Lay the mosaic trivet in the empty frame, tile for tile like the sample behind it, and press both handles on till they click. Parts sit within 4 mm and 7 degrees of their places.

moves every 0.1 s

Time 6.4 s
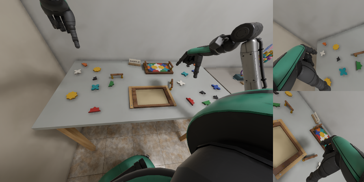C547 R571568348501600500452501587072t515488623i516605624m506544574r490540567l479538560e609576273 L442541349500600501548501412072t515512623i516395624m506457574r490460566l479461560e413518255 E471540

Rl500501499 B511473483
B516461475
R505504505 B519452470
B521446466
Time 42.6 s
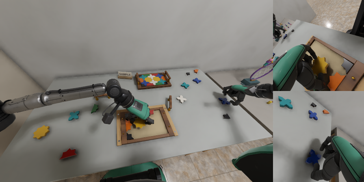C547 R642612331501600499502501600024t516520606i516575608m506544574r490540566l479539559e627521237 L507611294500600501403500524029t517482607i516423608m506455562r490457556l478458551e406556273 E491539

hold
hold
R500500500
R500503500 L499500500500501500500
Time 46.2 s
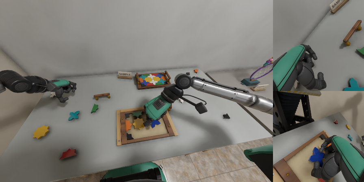C547 R519606291501600500417500444017t517524607i517568609m506545563r490543555l478542551e615557270 L409605328500600499488499401025t516481606i516425607m506457575r490460566l478461560e374543227 E491539

R442507480500471501500e444532549 L437505523500468501500
R451508483500475501500e448524538 L439507522500469501500
R464510487500482500500 L442511521500471501500
R478507492501489500500 L452512518500475501500
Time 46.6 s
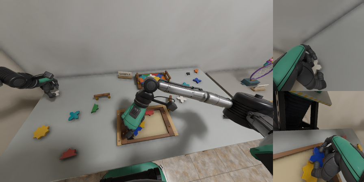C547 R501610284501600500440501420016t517525607i517568609m506545563r490543555l478542551e594568287 L383608338500600499533499406025t516481606i516425607m506457575r490460566l478461560e376544231 E491539

R491503496500495501500 L466514513500481501500
L480512508500489501500
L493506504500496501500
hold
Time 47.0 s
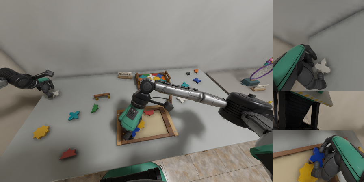C547 R499611284500600500442500418016t517525607i517568609m506545563r490543555l478542551e591569288 L375612341499600499546499411025t516481606i516425607m506457575r490460566l478461560e377546236 E491539

hold
R500502500500499500500 L500506499
R500505500500498500500 L499512499
R500505500 L500512500
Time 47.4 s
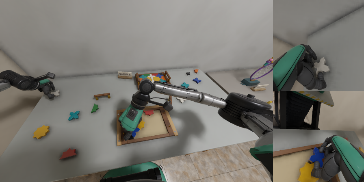C547 R499612284500600500443500418016t517525607i517568609m506545563r490543555l478542551e591569288 L375615340499600499546499411025t516481606i516425607m506457575r490460566l478461560e377547236 E491539

R500504500 L501509500t500498500i500503500
R500504500 L501506500t501495500i501505500
R500503500t500507497i501491496
R500502500t500502499i500497499 L500500500i500505500
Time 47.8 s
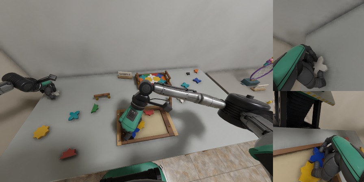C547 R499614284500600500443500418017t517524607i517568609m506545563r490543555l478542551e591570288 L375618341499600499546499411019t517477606i517430607m506457575r490460566l478461560e377548237 E491539

Rt500499500i500501500 Li500505500
Rt500498500 Lt500498500
R501499499t500497500i500502500 L500498500t500501500i500500501
R501492499t499496500i499505500m500499502r500499502l500499501 L500493500t500498499i501503499m500500499r500500499l501500499
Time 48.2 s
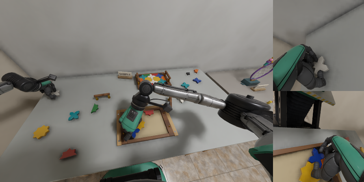C547 R500613284500600500443500418020t517522607i517569609m506545563r490543555l478542551e591570287 L375617340499600499546499411017t517477607i517432608m506457575r490460566l478461560e377548237 E491539

R502485500501501500500i499506499m500499506r500498504l500498503 L502486499t500494498i501506497m500500497r500500497l501500497
R511484501504506497500i500504499m500498507r500497505l501498506 L511482496500503500500t501490497i502510496
R523487503507514494500t500503499i500498499m500500509r500498509l501498507 L524481493500506500500i501508497m500500497r500500497l501500497
R535489509511523489500i501495499r500499506 L538482490500509500500t500502501i499499502m500500502r500500503l500500502e497492492
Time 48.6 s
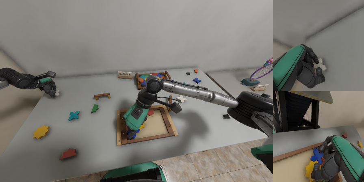C547 R507607286507599507432510427021t516521606i517572608m506543572r490540563l479539558e596566286 L382610339499600499540500409003t518467604i519442604m506457571r490460563l479461557e377546234 E491539

R527494508508518491500i500497500r500500505 L531489492t500501502i500501503e498493495
R511498503503507497500t500503499i500498499r500500501 L512497496500502500500t500500502i500501503
Rt500499500i500501500r500500501 Li500504501
Lt500496500i500505500
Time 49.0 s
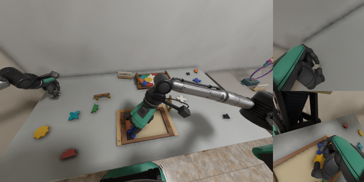C547 R512606287514598511425518436018t516523606i517570607m506544574r490540566l479539559e602562283 L388608337499600499537500407004t518468606i518443608m506457574r490460566l479461559e376544233 E491539

Rt501499501 Lt500496500i501505500
Lt500496500i501505500
Rt500501500 Lt500496500i501504500
Lt500499500i499500500
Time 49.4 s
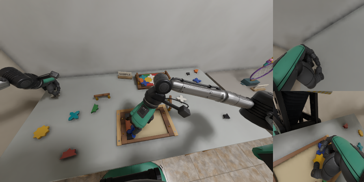C547 R512606288514598511425518436019t517523606i517571607m506544574r490540566l479539559e602562283 L388608337499600499537500407000t518463606i520448608m506457574r490460566l479461559e376544233 E491539

R506499502502504498500 L498497500t499505500i498489500
R516497505504511494500 L496492501500499500500t499512500i497483500
R530496515507521489500 L492489502500498500500t499515501i498480500
R541496527509530483500 L489490503500497500500t499512502
